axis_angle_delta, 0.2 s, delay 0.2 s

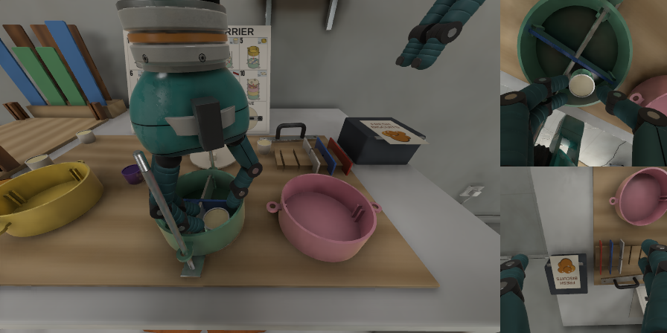R 404 -249 224, 0 0 -100, 0 100 0, 126, tips 0 -75 146, 12 74 147, -12 74 147. L 329 42 72, 0 -1 -100, 47 -88 1, 32, tips 0 24 146, 12 -25 146, -12 -26 147. Base. Head 0 37. Camera 195 0 233, 80 0 -60, 0 -100 0

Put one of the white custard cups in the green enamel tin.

right position: 0.0 0.0 0.0
left position: 0.0 -0.1 4.9; gripper: 3.4; thumb: 0.0 0.2 0.0; index: 0.0 0.0 0.0; middle: 0.0 0.1 0.0
base: 0.0 0.0 0.0
